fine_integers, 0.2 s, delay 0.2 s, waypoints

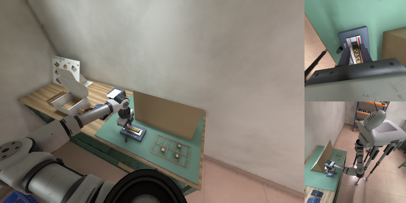R 661 87 890, 0 0 -100, 85 -53 0, 32. Base. Head -9 43. Camera 252 -12 1479, 72 -11 -68, -15 -99 0
66097,8726,88953,-27455,-15256,51,3198,0,0,0,-1500,7489

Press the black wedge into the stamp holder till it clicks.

66100,8725,89853,-27355,-15304,129,3198,-31,-9,1,-1507,7491
